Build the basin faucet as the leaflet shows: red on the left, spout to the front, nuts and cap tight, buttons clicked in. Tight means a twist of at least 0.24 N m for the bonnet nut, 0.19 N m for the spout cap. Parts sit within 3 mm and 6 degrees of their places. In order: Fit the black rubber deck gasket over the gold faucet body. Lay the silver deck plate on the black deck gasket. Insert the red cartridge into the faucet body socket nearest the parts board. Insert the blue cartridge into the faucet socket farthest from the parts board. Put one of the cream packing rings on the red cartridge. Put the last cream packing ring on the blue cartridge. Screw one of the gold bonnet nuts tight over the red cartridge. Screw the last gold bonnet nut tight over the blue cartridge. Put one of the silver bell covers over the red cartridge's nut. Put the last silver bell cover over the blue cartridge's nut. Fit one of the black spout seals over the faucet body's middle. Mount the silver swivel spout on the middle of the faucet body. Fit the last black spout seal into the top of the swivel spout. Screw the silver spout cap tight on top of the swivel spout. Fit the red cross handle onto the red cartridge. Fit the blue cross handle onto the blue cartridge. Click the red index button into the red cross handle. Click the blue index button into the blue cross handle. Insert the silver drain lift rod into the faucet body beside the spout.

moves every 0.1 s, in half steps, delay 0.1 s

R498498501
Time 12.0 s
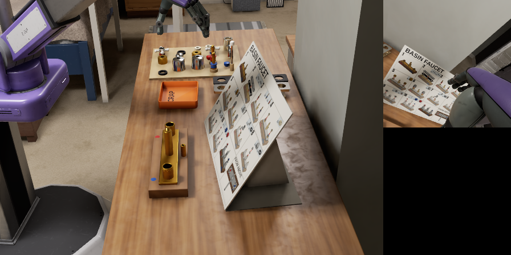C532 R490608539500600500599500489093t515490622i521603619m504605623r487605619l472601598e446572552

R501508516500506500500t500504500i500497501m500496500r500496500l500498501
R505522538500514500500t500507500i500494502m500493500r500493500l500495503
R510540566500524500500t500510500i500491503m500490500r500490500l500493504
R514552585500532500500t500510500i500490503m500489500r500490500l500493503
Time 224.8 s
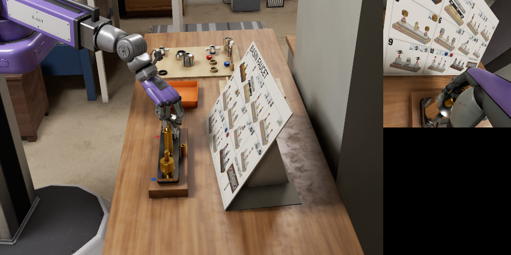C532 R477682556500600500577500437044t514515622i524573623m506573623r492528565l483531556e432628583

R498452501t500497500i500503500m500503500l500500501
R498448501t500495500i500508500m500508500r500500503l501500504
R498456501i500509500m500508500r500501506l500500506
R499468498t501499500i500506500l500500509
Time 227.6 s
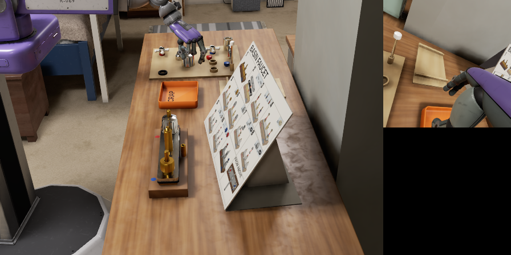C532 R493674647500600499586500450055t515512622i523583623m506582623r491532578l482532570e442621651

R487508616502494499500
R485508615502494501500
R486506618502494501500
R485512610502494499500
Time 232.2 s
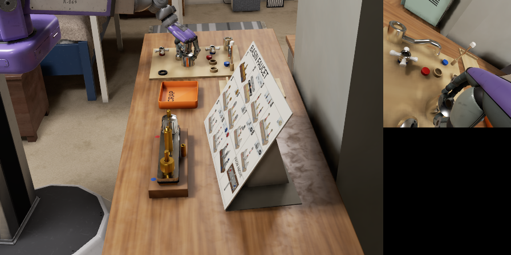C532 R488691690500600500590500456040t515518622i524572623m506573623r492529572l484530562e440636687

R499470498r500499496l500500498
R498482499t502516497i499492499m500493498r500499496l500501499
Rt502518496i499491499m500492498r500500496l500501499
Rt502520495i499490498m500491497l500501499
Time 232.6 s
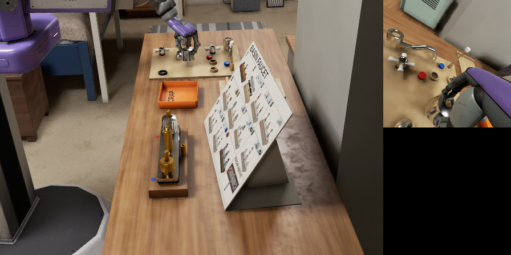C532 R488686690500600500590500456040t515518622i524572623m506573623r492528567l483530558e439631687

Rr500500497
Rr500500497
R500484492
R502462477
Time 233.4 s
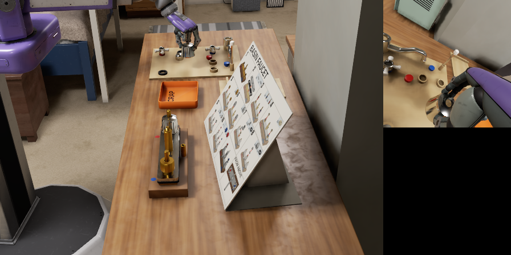C532 R489678681500600500590500455040t515518622i524572623m506573623r492528564l483531556e439625679

R507484379498504501500
R509484379498506499500
R509484379
R509484377499504498500
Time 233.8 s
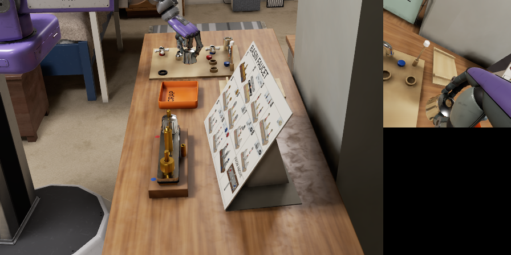C532 R491674657500600500588500453040t515518622i524572623m506573623r492528564l483531556e440622660

R507484377500504500500
R507484377498506501500
R505484380498506499500
R503484379498506499500
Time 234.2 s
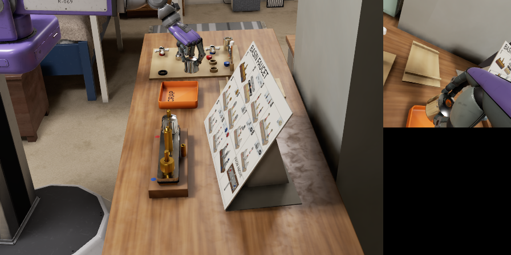C532 R493672632500600501587501450040t515518622i524572623m506573623r492528564l483531556e442619641

R499484380
R499484380500504500500
R497484378500506500500
R494484377
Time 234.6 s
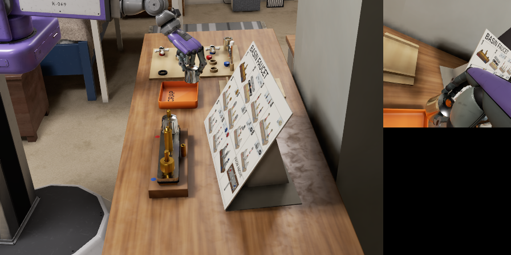C532 R493669608500600501585500448040t515518622i524572623m506573623r492528564l483531556e442617623

R490484378498504499500
R488484379498504499500
R487484381498506501500
R485484382498506501500
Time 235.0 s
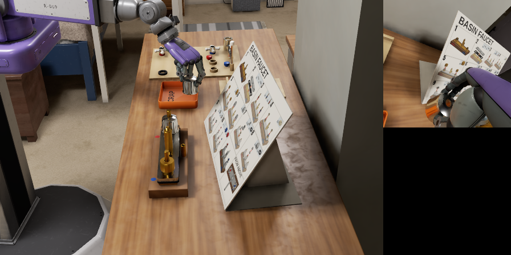C532 R492666583500600501584500445040t515518622i524572623m506573623r492528564l483531556e442615603

R483484380498506501500
R481484381
R479484381498504501500
R476484384498506499500
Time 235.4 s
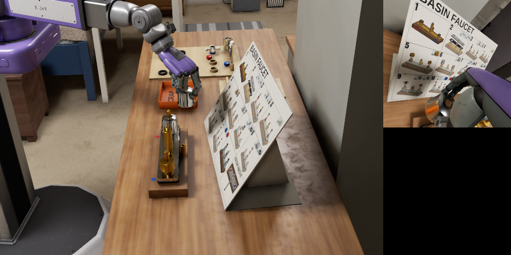C532 R489663559500600500582500443040t515518622i524572623m506573623r492528564l483531556e442612584

R473484383
R473484383500504500500
R475484382500506500500
R475482382498506501500
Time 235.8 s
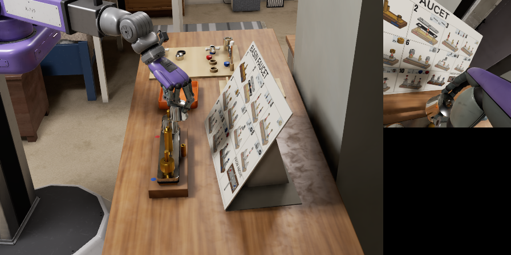C532 R484660536500600500580500440040t515518622i524572623m506573623r492528564l483531556e439610564

R476488386
R474498387498504501500
R479520410
R487544448498504499500
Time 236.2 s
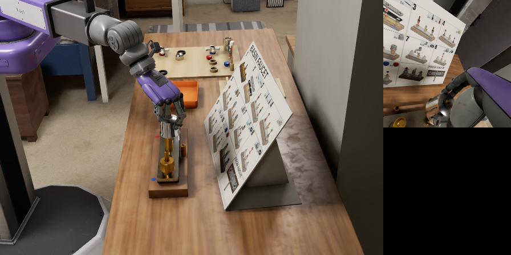C532 R479658512500600500578500438040t515518622i524572623m506573623r492528564l483531556e437609544

R495556483
R498552499
R498536501500500500500
hold
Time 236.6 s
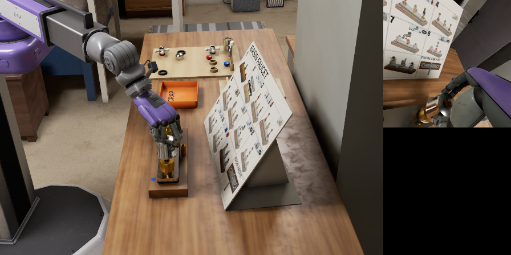C532 R477668505500600500577500437040t515518622i524572623m506573623r492528564l483531556e436617538

hold
hold
R501498502
hold
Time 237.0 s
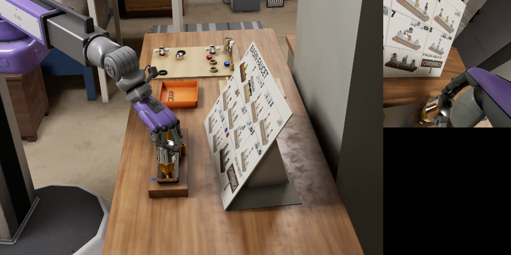C532 R477670505500600500577500437040t515518622i524572623m506573623r492528564l483531556e436619538

hold
R499498502
R499498504
hold
R499498502
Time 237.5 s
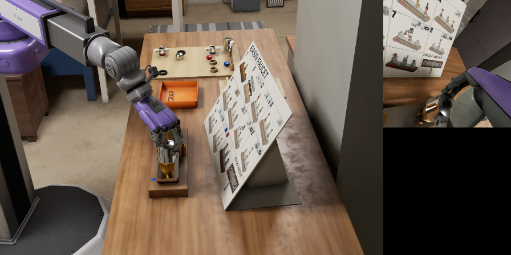C532 R478671505500600500577500437040t515518622i524572623m506573623r492528564l483531556e436619538

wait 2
R498502501499500502500
R496506501
R496510501
R498512501
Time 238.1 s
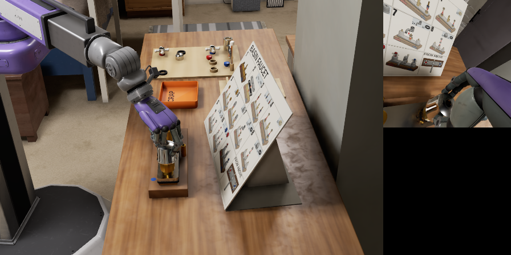C532 R477671505499600499577500437040t515518622i524572623m506573623r492528564l483531556e437620539

R498514501
R499514502
R499514502
R500512500
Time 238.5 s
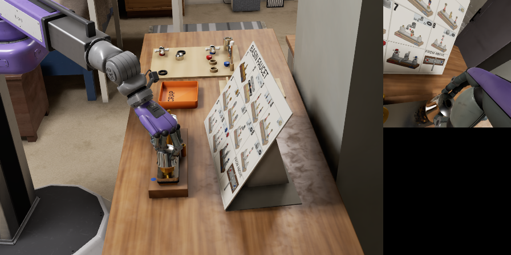C532 R477675505499600499577500437040t515518622i524572623m506573623r492528564l483531556e436622539

R500510500
R498510501
hold
hold
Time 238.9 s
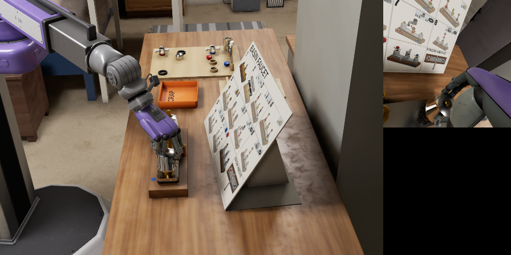C532 R477677505499600499577500437040t515518622i524572623m506573623r492528564l483531556e437625539

hold
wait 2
R500508500
R500518500
R499522502
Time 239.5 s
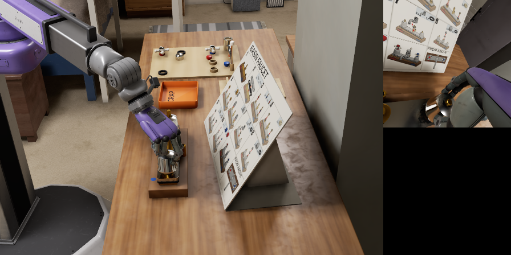C532 R477679505499600499577500437040t515518622i524572623m506573623r492528564l483531556e437625539

R499516502
R498508501
hold
R498500501
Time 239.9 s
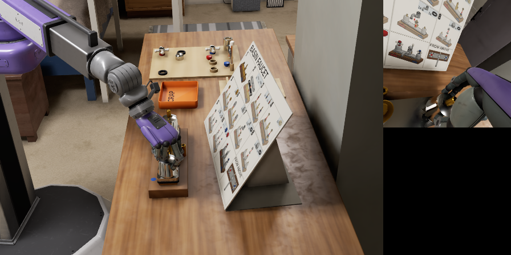C532 R477682505499600499577500437040t515518622i524572623m506573623r492528564l483531556e437628539

hold
Rt503519495i498489498m500490497r500501498
Rt502510498i499495499m500495499r500500499
R500500500500502500500t499500500i501500500m499500500r500500501
Rt499500500i500501500m500501500r500500501
R500500500500500500500t499500500i500501500m500501500
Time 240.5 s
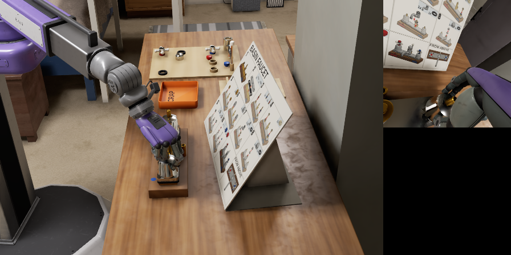C532 R477682505499600499577500436041t516517622i524573623m506574623r492528564l483531556e437629539

R498490501t500500499i500501500m500501500r500500499
R498474501t500499500i500501500m500501500
R499458502t500495500i500505500m500505500r499500500
R501448502i500508500m500507500r500500504l500500502
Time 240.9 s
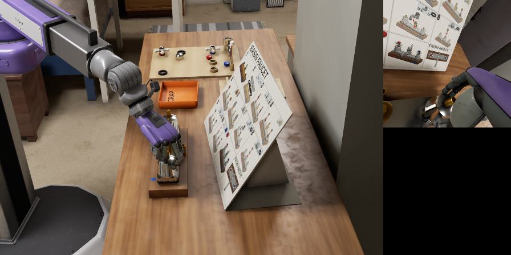C532 R477680505499600499577501436044t515516622i524574623m506575623r492528565l483531557e437627539

R500450500t500497500r499502509l500500509
R500460500l500500506
R498476501t500501500r500501505l499501508
R498488501r500501503l499501506
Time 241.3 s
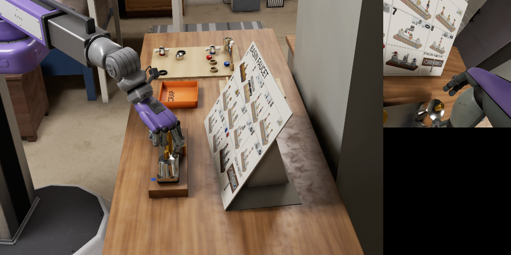C532 R477671505499600499577500436055t515512622i524582623m506582623r491530573l483531563e437619539

Rr500501503l500501506
Rr500501503
hold
Ri500501500
Rt500497500i499504500m500497499
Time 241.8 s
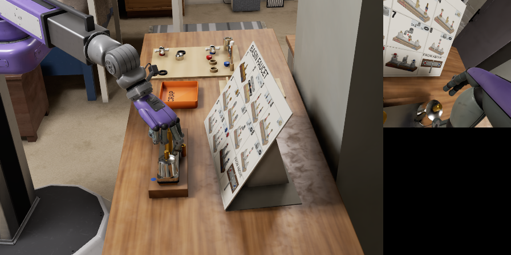C532 R477670505499600499577500436054t515513622i524582623m506582623r492531578l482532570e437618539

Rt500491501i497511499m499485496
Rt500483501i495516497m499468483
Rt500481500i494516496m500461469
Ri495511497m501472471
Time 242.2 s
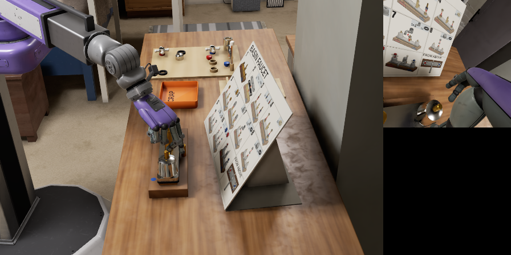C532 R477670505499600499577500436061t515500623i520596621m505557612r492531578l482532570e437618539

Rt500493499
Rm501496493
Ri499500500m500499497
R499498504500498500500t500502500i499498501
R500490523501492502500t500506500i499495502
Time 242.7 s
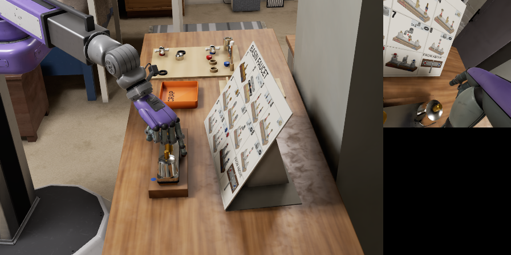C532 R477670505499600499577500436066t515490622i516604618m506537588r492531578l482532570e437618539

R500484546503486503500t500509500i500493502
R501492577505478505500t500510500i500491503
R502506601506470507500t500509499i500491501
R504514615508466506500t500510493i500491496
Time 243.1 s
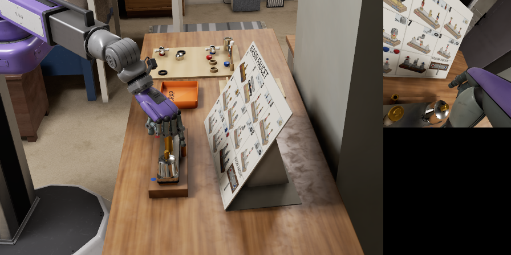C532 R477668514497600501583503444053t515499622i515596621m506537587r492531578l482532570e436616544

R502516616508464506500t500511487i500491490
R500516616510464507500t500509487i500491486
R497516615510466507500i501491488
R496514618510466506500t501506495i501496493
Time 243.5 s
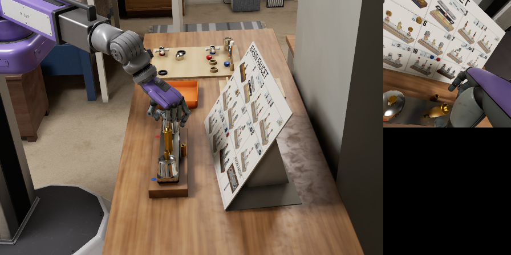C532 R478671537492600504593509465033t515513611i515583612m506537587r492531578l482532570e436618557

R493514616512466505500t500502499i500499500
R492516617512466505500t501509498i501493499m500499497r500499497l500500499
R490516617512468505500t500502499i500498499m500499500r499500500l500501501
R490516617511468503500t501505499i501496498m500499499r500500499l501500500
